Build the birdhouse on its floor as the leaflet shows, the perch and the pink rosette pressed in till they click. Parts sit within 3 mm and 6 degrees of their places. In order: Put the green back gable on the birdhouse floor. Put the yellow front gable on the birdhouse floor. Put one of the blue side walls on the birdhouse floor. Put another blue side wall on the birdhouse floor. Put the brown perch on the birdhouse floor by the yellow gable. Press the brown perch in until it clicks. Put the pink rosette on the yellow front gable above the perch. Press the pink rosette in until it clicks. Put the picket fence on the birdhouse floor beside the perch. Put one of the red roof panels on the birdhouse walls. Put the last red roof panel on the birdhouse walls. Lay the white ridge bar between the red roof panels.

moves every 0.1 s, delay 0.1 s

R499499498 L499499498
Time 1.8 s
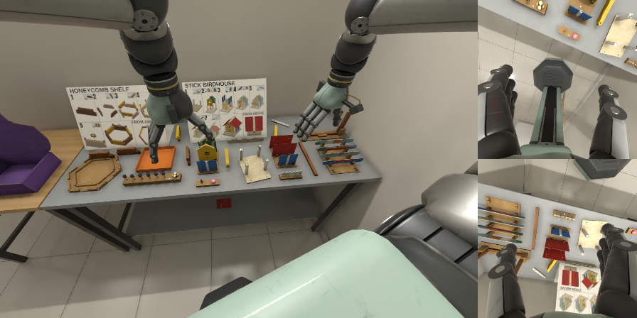C547 R566584363500600500408500460126t500425645i523574647m500574647r477574647e605498301 L463574331500600499592501540126t500576645i523426647m500426647r477426647e420489268

B500500496
B501499485
B503499470
B505499455
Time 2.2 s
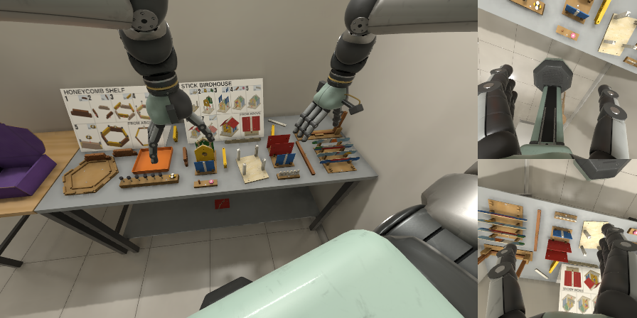C547 R566584363500600500408500460126t500425645i523574647m500574647r477574647e605498303 L463574331500600499592501540126t500576645i523426647m500426647r477426647e420489267

B506498444
B506497436
B506497430
R500498498 L500499498 B506497428
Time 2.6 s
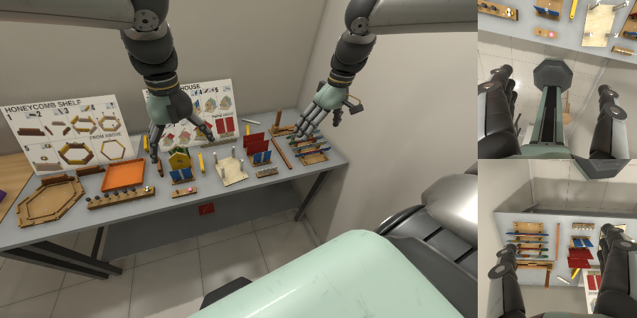C548 R566585363500600499408500460126t500425645i523574647m500574647r477574647e603498304 L463574331500600499592501540126t500576645i523426647m500426647r477426647e419489265

B506497430
B506498436
B505498444
B504499456
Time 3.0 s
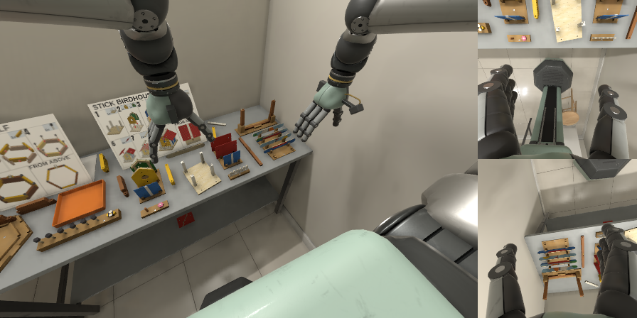C547 R565584363500600500408500460126t500425645i523574647m500574647r477574647e603498303 L463574331499600499592501540126t500576645i523426647m500426647r477426647e419489266

B503499470
B502500485
hold
hold
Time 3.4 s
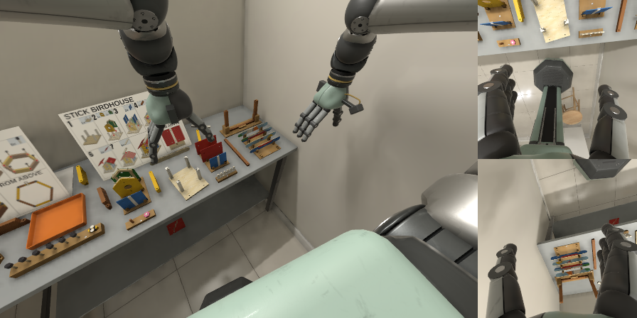C547 R565584363500600500408500460126t500425645i523574647m500574647r477574647e605498301 L463574331499600499592501540126t500576645i523426647m500426647r477426647e420489268

hold
hold
hold
R500498499 L500498499
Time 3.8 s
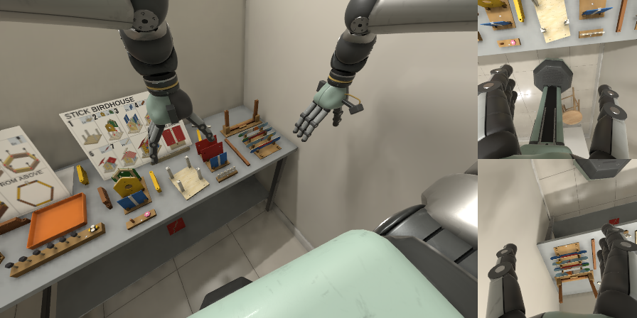C547 R566584363500600500408500460126t500425645i523574647m500574647r477574647e605498301 L463574331500600499592501540126t500576645i523426647m500426647r477426647e420489268

R499492498e498493502 L499493498e501494501
R499484498e499485502 L498485498e501486501
R499477498e498479502 L499477498e502480501
R499474498e497477501 L500474498e503478501
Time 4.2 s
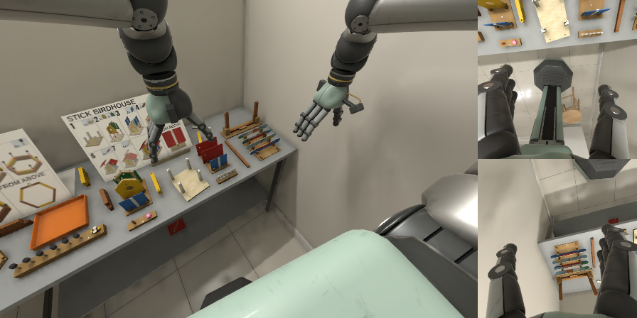C547 R565584363500600499408500460126t500425645i523574647m500574647r477574647e605499301 L463573331500600499592501540126t500576645i523426647m500426647r477426647e420490268

R500474499e497477501 L500474498e503478501
R500477499e498479502 L499478499e502480502
R499483498e500482503 L499484499e500483503
R499491498e500489503 L500492498e500490504
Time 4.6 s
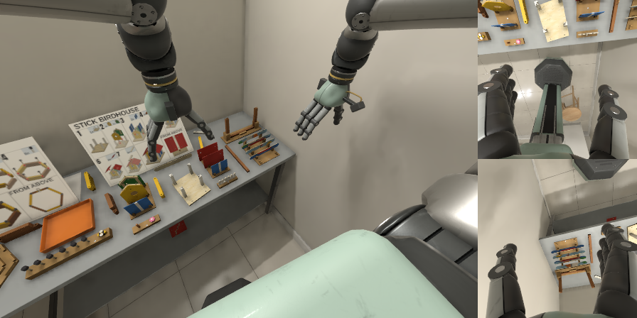C547 R565583364500600500408500460126t500425645i523574647m500574647r477574647e605498301 L463572331499600499592501540126t500576645i523426647m500426647r477426647e421489268

hold
hold
L499499499
hold
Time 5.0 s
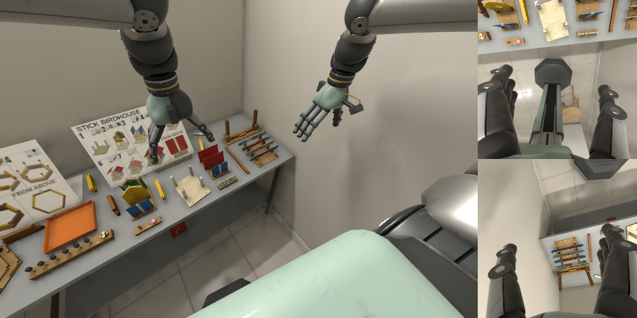C547 R565584363500600499408500460126t500425645i523574647m500574647r477574647e605498301 L463574331500600499592501540126t500576645i523426647m500426647r477426647e420489268

hold
R500499499
R502500499500501501500
R504500499500501502500
R506501499500502503500
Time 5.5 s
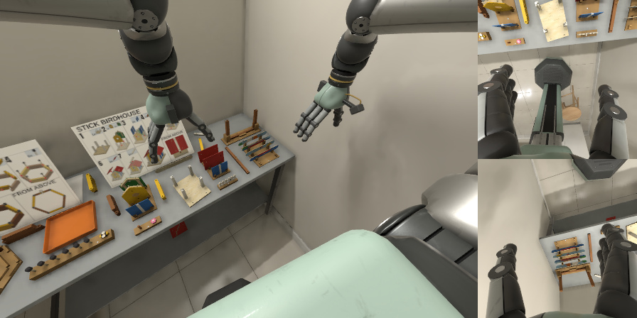C547 R566584363499600499408499461126t500425645i523574647m500574647r477574647e606498301 L463574331500600499592501540126t500576645i523426647m500426647r477426647e420489268

R509502499500503504500
R511503499501503505500e512509494
R512505499501503507500e514511493
R512508499500504508500e516515493
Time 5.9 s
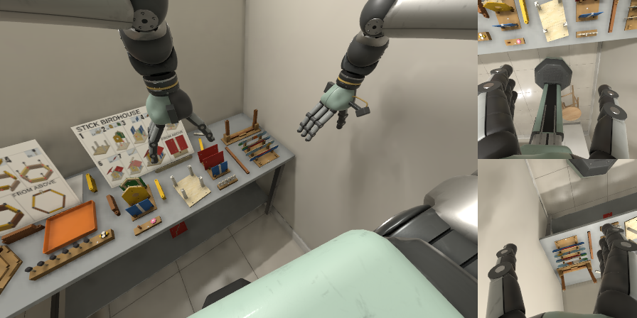C547 R570586364492600500407493464126t500425645i523574647m500574647r477574647e611502299 L463574331500600499592501540126t500576645i523426647m500426647r477426647e420489268

R512511499500504509500e518520494
R511513499500504510500e519523494
R509516498499503511500e519526494
R506519498499503512500e518530495
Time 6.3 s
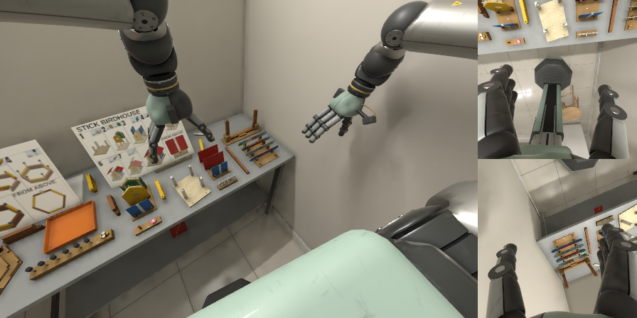C547 R575592364478597500407479470126t500425645i523574647m500574647r477574647e619510295 L463574331500600499592501540126t500576645i523426647m500426647r477426647e420489268

R501522498499503513500 L499499498
R496525499499502513500
R490528499499500514500
R483530499499499515500e510544504
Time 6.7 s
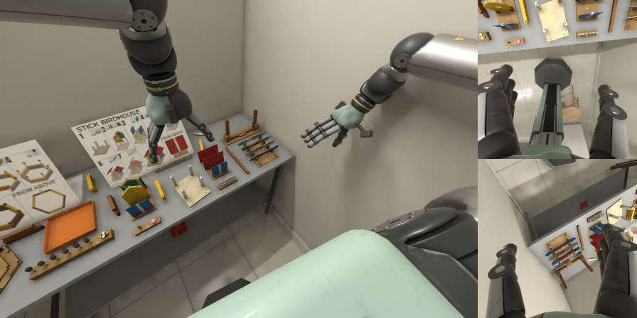C547 R574602364459591499412460473126t500425645i523574647m500574647r477574647e626524293 L463574331500600499592501540126t500576645i523426647m500426647r477426647e420489268

R499498499500500500500
hold
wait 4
R500499498
R500500497501499500500
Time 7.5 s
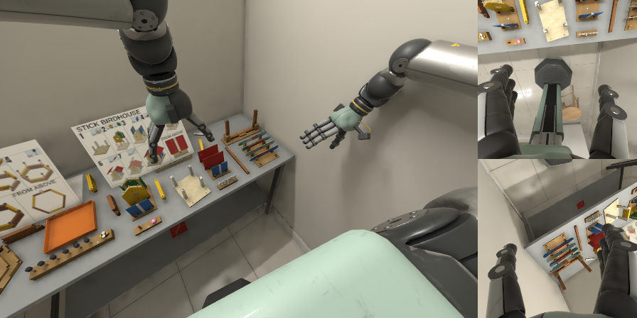C547 R573602364458591499413459473126t500425645i523574647m500574647r477574647e627527293 L463574331500600499592501540126t500576645i523426647m500426647r477426647e420489268

R499501496501499501500
R497502495500499502500
R495503495500498502500
R494504495501497502500e503512501
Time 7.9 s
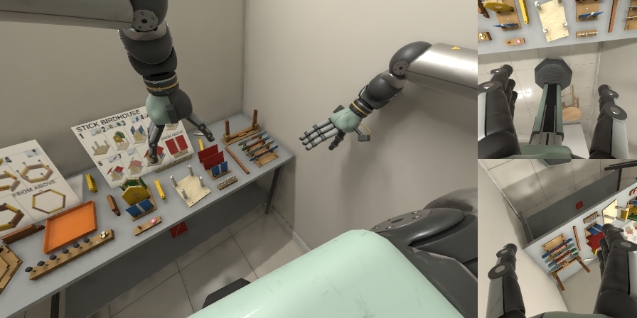C547 R573603363456590498414458472126t500425645i523574647m500574647r477574647e628528293 L463574331499600499592501540126t500576645i523426647m500426647r477426647e420489268

R493505494501497503500e503514501
R491507492501496503500e503514501
R489507492501495504500e503515501
R486507492501495505500e502519503
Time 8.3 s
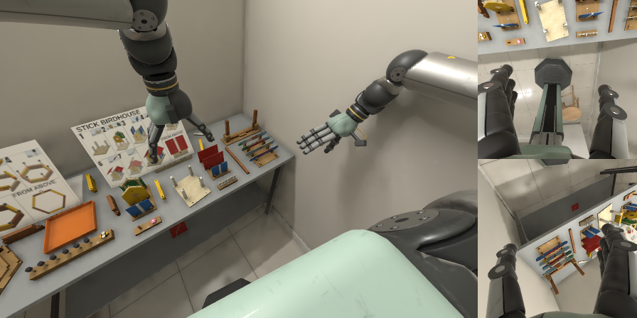C547 R569606361453588497418455466126t500425645i523574647m500574647r477574647e629533292 L463574331500600499592501540126t500576645i523426647m500426647r477426647e420489268

R483508491501494505500e501518504
R480508491502492505500e501519505
R477508490502491505500e500522507
R473507490502491505500e499522509
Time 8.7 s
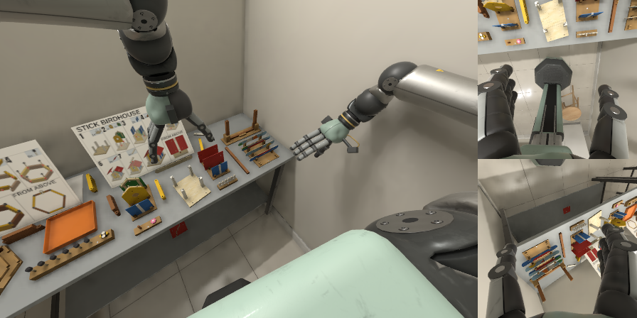C547 R562610358446584494425449457126t500425645i523574647m500574647r477574647e630539293 L463574331500600499592501540126t500576645i523426647m500426647r477426647e420489268

R470507490502489506500e496522512
R468505490503488506500e494521513
R466504489504487505500e493522514
R464501488505486505500e491519517 Le502501502
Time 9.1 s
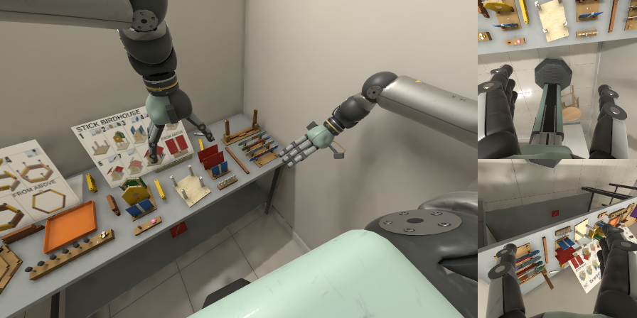C547 R548613354441580487438445444126t500425645i523574647m500574647r477574647e629548297 L463574331500600499592501540126t500576645i523426647m500426647r477426647e420489268

R462499487505485505500e489517518
R458498486506483505500e486515521
R460497486506483504500e485509524
R462495485507482503500e483506524
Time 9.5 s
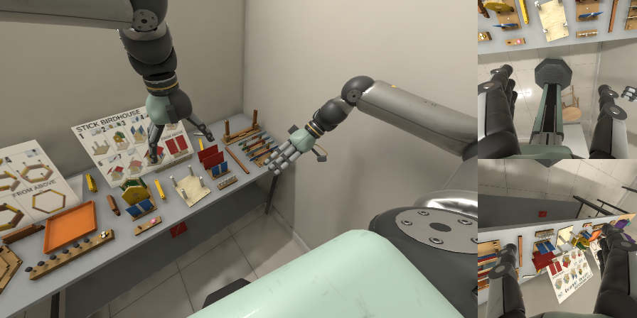C547 R532613349440577479457447427126t500425645i523574647m500574647r477574647e624555305 L463574331499600499592501540126t500576645i523426647m500426647r477426647e420489268

R464494485507482502500e481503525
R466494484508481501500e480497526
R468492484509481500500e478495524
R472492484509481500500e479491524
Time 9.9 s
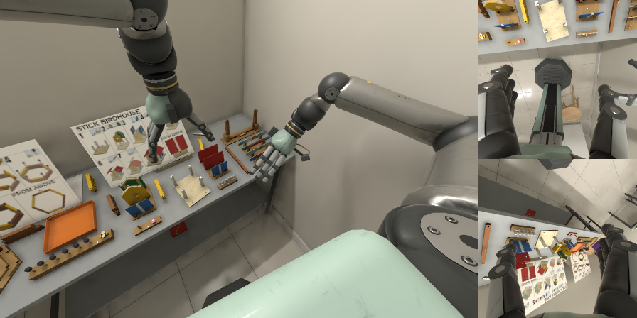C547 R517610343445579472481455413126t500425645i523574647m500574647r477574647e617555315 L463573331499600499592501540126t500576645i523426647m500426647r477426647e420489268

R476493484509482499500e480487521
R480492485510482497500e479484521
R483492486510482496500e477480519
R487493488510483496500e479478516
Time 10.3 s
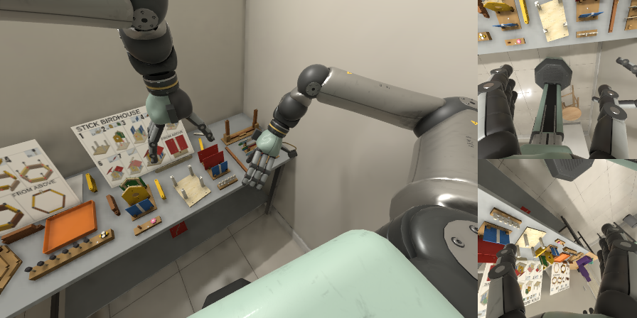C547 R508608336455584470505468405126t500425645i523574647m500574647r477574647e608550324 L463573331499600499592501540126t500576645i523426647m500426647r477426647e420489268

R491494490511484495500e481475513
R494494492511485495500e481472510
R498495494510486494500e482474508
R501494497510487493500e482473506
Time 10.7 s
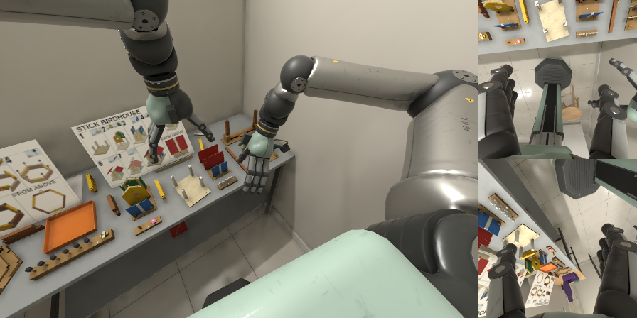C547 R505606333468591474526482405126t500425645i523574647m500574647r477574647e600539329 L463574331500600499592501540126t500576645i523426647m500426647r477426647e420489268

R503494498510488493500e482473504
R505494499509489493500e485472501
R507494501508490493500e487472499
R508494502508492493500e488476498
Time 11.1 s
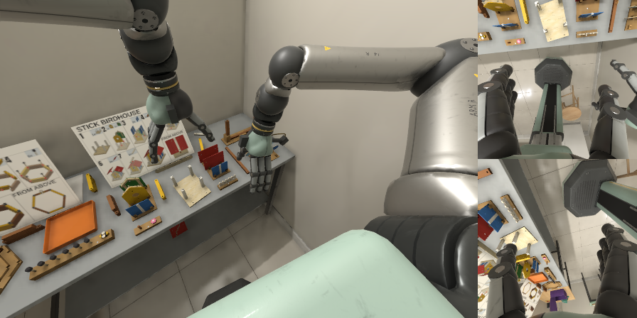C547 R508604333482597483541492409126t500425645i523574647m500574647r477574647e593527330 L463574331499600499592501540126t500576645i523426647m500426647r477426647e420489268

R508494502508493494500e489478497
R508494502507494494500e490479496
R508494503506494494500e489481497
R508494503505495495500e492483496
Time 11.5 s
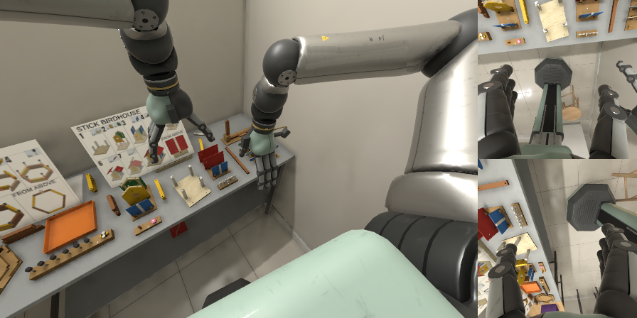C547 R512602335492599492550497414126t500425645i523574647m500574647r477574647e589517329 L463573331499600499592501540126t500576645i523426647m500426647r477426647e420489268

R507495503505496496500e494486496
R506496502504498496500e494489497
R505496501503498497500e494491497
R503496500502499498500
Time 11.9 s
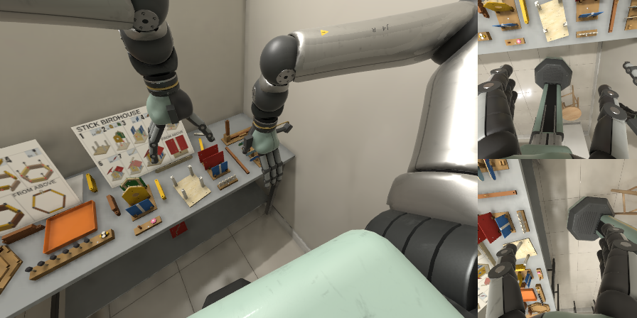C547 R515600337498600498554500416126t500425645i523574647m500574647r477574647e587511327 L463574331500600499592501540126t500576645i523426647m500426647r477426647e420489268

R501498499501499499500
R500499499
hold
hold
hold
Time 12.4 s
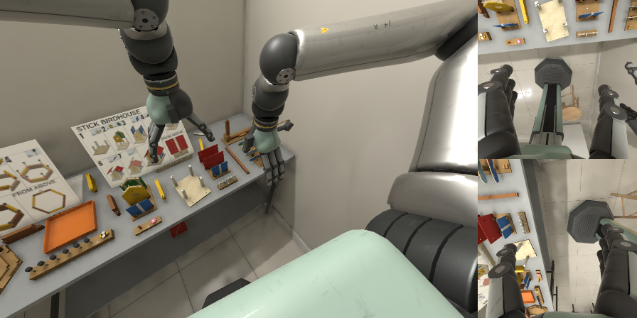C547 R516600338500600500556500417126t500425645i523574647m500574647r477574647e587510326 L463574331499600499592501540126t500576645i523426647m500426647r477426647e420489268

hold
hold
R499498497
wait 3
Li500498499r500498499
Li500491496r500491496
Li500483491r500483491
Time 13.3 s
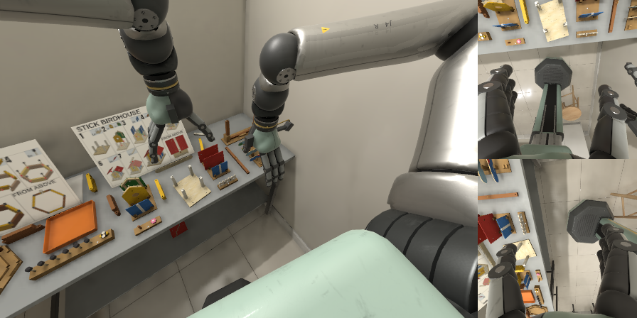C547 R516599337500600500556500417126t500425645i523574647m500574647r477574647e587510326 L463574331500600499592501540126t500576645i523425646m500426647r477425646e420489268

Li500481489r500481489
Li500481487r500481487
Li500486490r500486490
Li500492494r500492494
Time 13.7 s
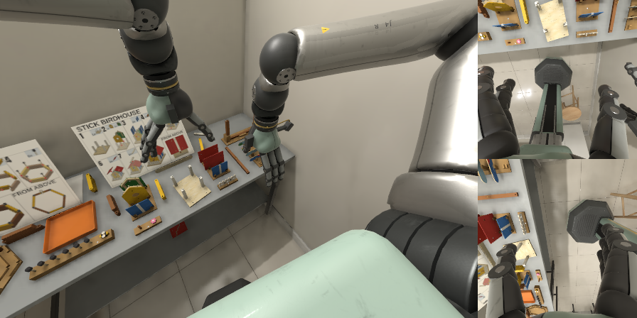C547 R516599337500600500556500417126t500425645i523574647m500574647r477574647e587510326 L463574331500600499592501540126t500576645i523403634m500426647r477403634e420489268

hold
Li500499499r500499499
R497501501t500503500i500497500m500497500r500497500 L497501499500499500500t500496500m500504500
R493504505t500507500i500493500m500493500r500493500 L493504500500496500500t500493500m500507500
R488509511t500510500i500491500m500491500r500491500 L486508502500491500500t500490500m500510500
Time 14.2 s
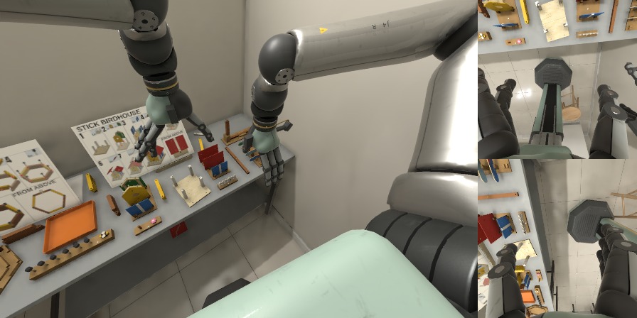C547 R515600338500600500556500417126t500426645i523572647m500572647r477572647e586510326 L462574331499600499591501541126t500573645i523397629m500429647r477397629e420489269

R482515517t500510500i500490500m500490500r500490500 L478512504500487500500t500490500m500510500
R478518521t500509500i500490500m500490500r500490500 L472516505501484499500t500491500m500510500
R476519523t500507500i500489500m500489500r500489500 L469518506501481500500t500492500m500510500
R476519523t500506499i500489499m500489499r500489499e469506512 L468519506500480500500t500494500m500511500
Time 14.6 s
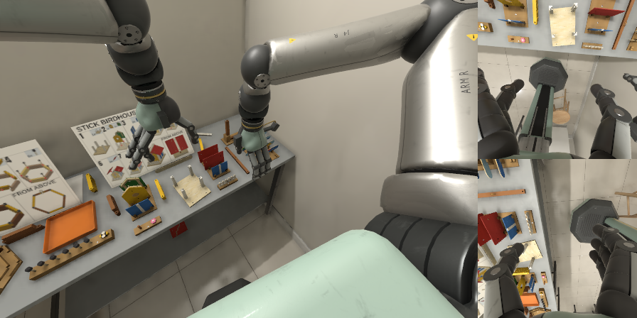C547 R507607346500600499556499417103t500438646i523559647m500559647r477559647e578512331 L453580334500600499581500559103t500562646i523397629m500441647r477397629e414493269

R477520523501500500500t500506499i500489499m500489499r500489499 L469519506501480500500t500494500m500511500
R477520524t500507499i500489500m500489500r500489500 L468519505501480500500t500494499m500511500
R477520523t500508499i500489500m500489500r500489500 L468519506501480500500t500493499m500511500
R477519523t500509500i500489500m500489500r500489500 L468519507500480500500t500492499m500511500
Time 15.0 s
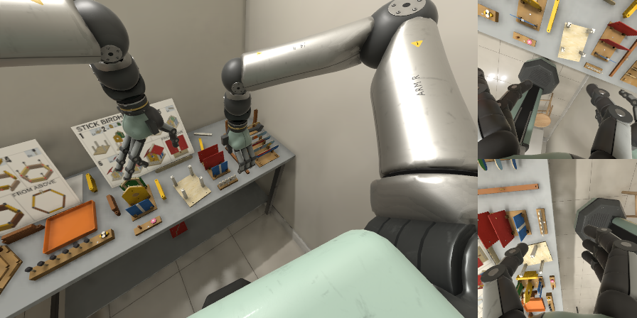C547 R497616357500600499556499417083t500445645i523546646m500546646r477546646e565515336 L440588337500600500560500580083t500555645i523397629m500454647r477397629e406499270

R477519523501501500500t500509500i500489500m500489500r500489500 L468519506500481500500t500491500m500512500
R477520524t500510500i500489500m500489500r500489500 L468519506501480500500t500491500m500512500
R477519523t500510500i500494500m500494500r500494500 L469519506501480500500t500491500m500512500
R477519523t500510500i500495500m500495500r500495500 L468519506501480500500t500491500m500511500
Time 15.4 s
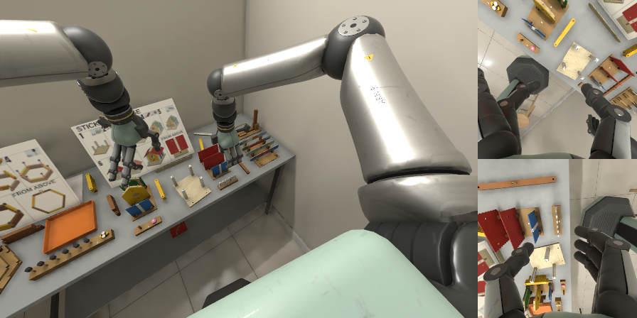C547 R487625368501600499555499417060t500455645i523533646m500533646r477533646e551521339 L426597340500600500533500594060t500546645i523397629m500468647r477397629e399506271

R478520523t500510500i500496500m500496500r500496500 L468519506500481501500t500491500m500506500
R482520519t500511500 L469519506500481500500t500490500m500504500
R487519513t500504500 L470519507501480500500t500489500
R493516507t500514497i500491498m500491498r500491498 L470518507501480501500t500488500
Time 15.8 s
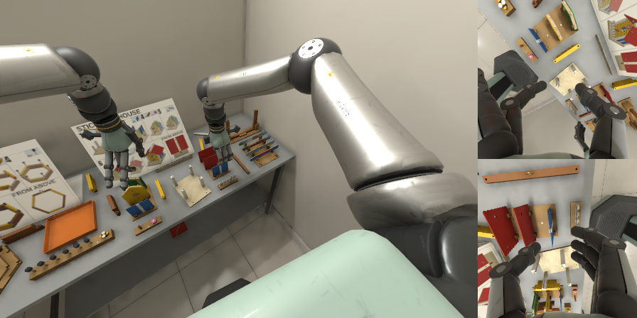C548 R478634377501600500555499417045t500466645i523529646m500529646r477529646e538529340 L412606344500600500504500600042t500536645i523397629m500476647r477397629e395514272

R498512502t500502500i500499500m500499500r500499500e493516502 L469518506501480501500t500497499m500506498
R501507499t500503500i500499500m500499500r500499500 L469518506501480500500t500488497i500504504m500520493r500504504
Rt500499501i500504501m500504501r500504501 L470519506501481500500t500498500i500501500m500499500r500501500
L470519506501481500500t500496501i500500499m500494502r500500499
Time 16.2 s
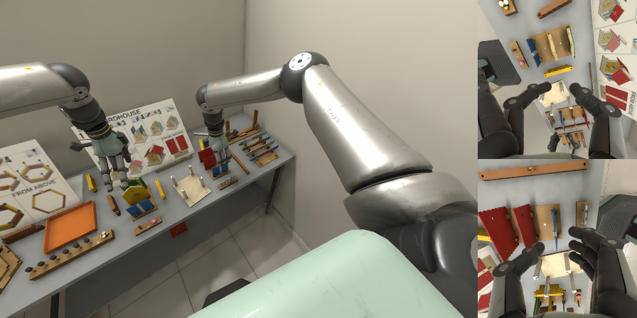C548 R477639378500600500555500417037t500471644i523526646m500526646r477526646e535535341 L399614347500600501474499597021t500526644i523399630m500487643r477399630e391521273

L470519506501481500500t500499501i500498498r500498498
L474519505500483501500
L480519504500487501500
L488518503501492501500
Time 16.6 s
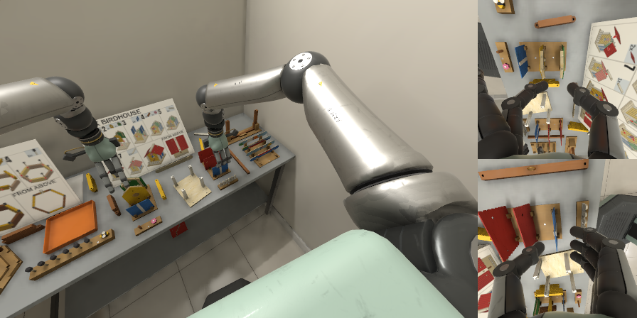C547 R477639378500600500555500417039t500471645i523528647m500528647r477528647e535535341 L387623350499600501450499586029t500525645i523397629m500478647r477397629e391530276

L494517501501496500500
L498514499
L500510498
L501505498
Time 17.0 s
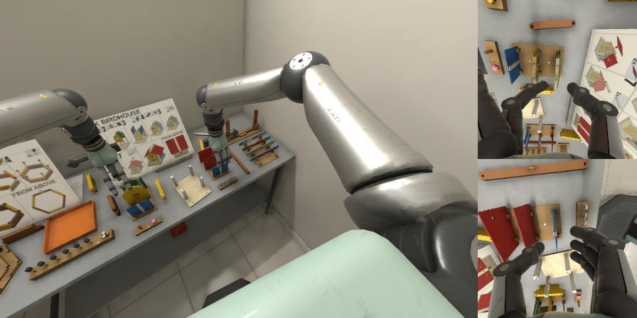C548 R477639378500600500555500417039t500471645i523528647m500528647r477528647e535535341 L384630351499600502445498583029t500524645i523397629m500478647r477397629e391535277

hold
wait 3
R501499499
R502499500 L501498498
L501498497
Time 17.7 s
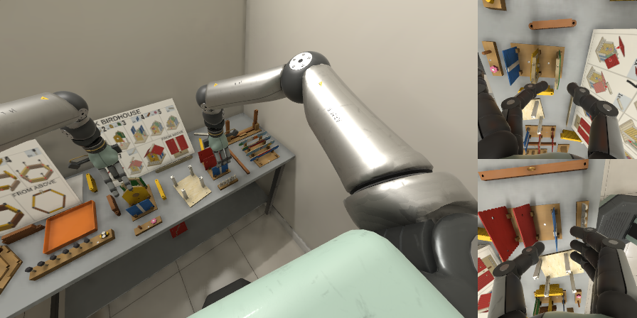C548 R477639378500600500555500417039t500471645i523528647m500528647r477528647e535535341 L384631351499600502445498584029t500524645i523397629m500478647r477397629e391536277

hold
hold
L501499499
L501500499t500498500m500502500
L502504500t500495500m500504500
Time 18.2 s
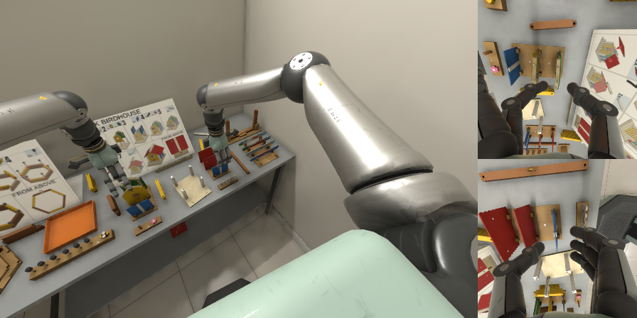C547 R477639378500600500555500417039t500471645i523528647m500528647r477528647e535535341 L384631351499600502445498584029t500524645i523397629m500478647r477397629e390536277

L503508501t500492498i500502502m500512496r500502502
L504514502t500499500i500500501m500501500r500500501
L503517502500499500500t500499500m500502500
L502519501t500491497i500503503m500512496r500503503
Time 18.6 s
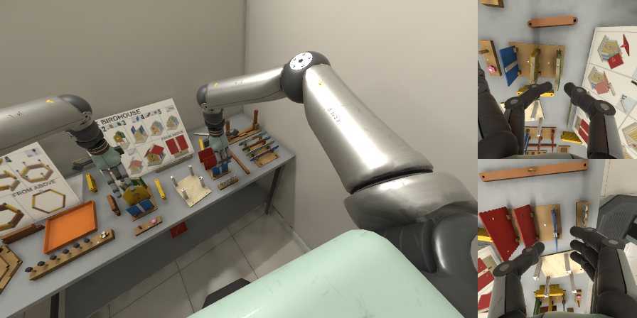C547 R477639378500600500555500417039t500471645i523528647m500528647r477528647e535535341 L385635352499600502445498584016t500519644i523398629m500485645r477398629e391538279

L502516500t500500501i500500499m500499501r500500499
L501512498t500501501
L501507498
L501503498i500498498r500498498
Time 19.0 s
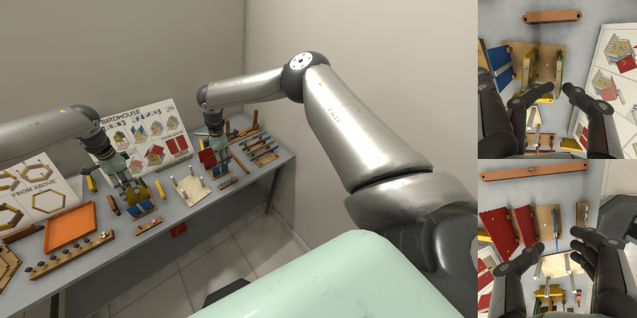C548 R477639378500600500555500417039t500471645i523528647m500528647r477528647e535535341 L385642352499600502444498583014t500518644i523400632m500486646r477400632e393543280

L501501499
Li500498498r500498498
hold
Lt500498500i500495496m500502500r500495496
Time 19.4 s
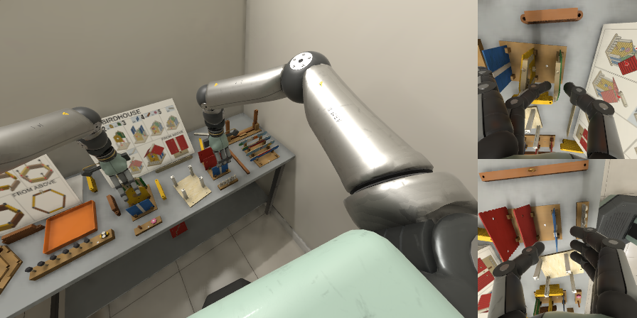C548 R477639378500600500555500417039t500471645i523528647m500528647r477528647e535535341 L385643352499600502444498583019t500519645i523402633m500483647r477402633e393544280

Lt500495500m500505500
Lm500505500
Lt500495500m500505500
Lt500495500m500505500
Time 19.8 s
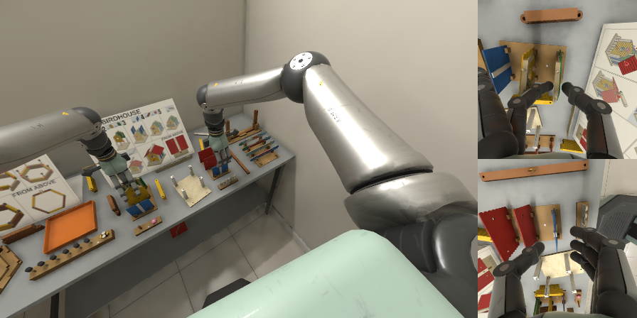C548 R477639378500600500555500417039t500471645i523528647m500528647r477528647e535535341 L385643352499600502444498583011t500515645i523399631m500487647r477399631e393544280

Lt500495500m500505500
Lt500495500m500506500
Lt500499500m500502499
Lt500497498i500500499m500507496r500500499
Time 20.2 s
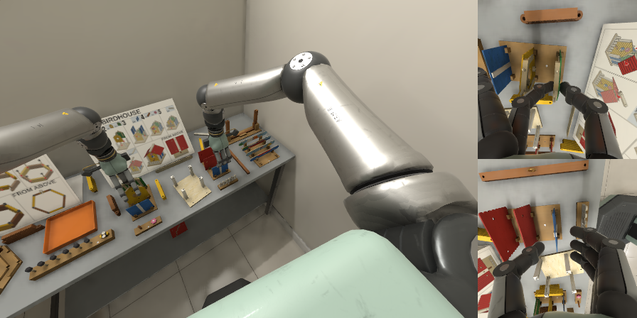C548 R477639378500600500555500417039t500471645i523528647m500528647r477528647e535535341 L385643352499600502444498583003t500511645i523398630m500491648r477398630e393544280

Lt500494497i500503503m500511494r500503503
Lt500492496i500506505m500513494r500506505
Li500507506m500511495r500507506
Li500507505r500507505
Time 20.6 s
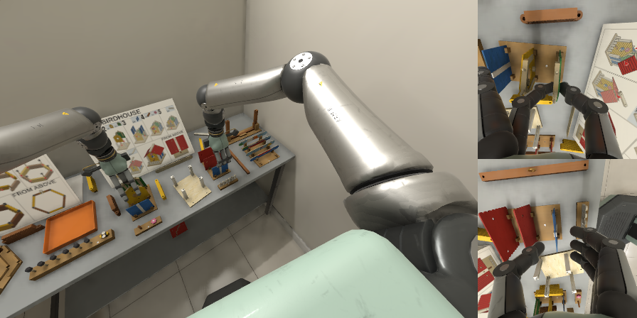C548 R477639378500600500555500417039t500471645i523528647m500528647r477528647e535535341 L385643352499600502444498583000t500510644i523403634m500493646r477403634e393544280

Li500506504r500506504
Li500504502r500504502
L501498498
L501495498
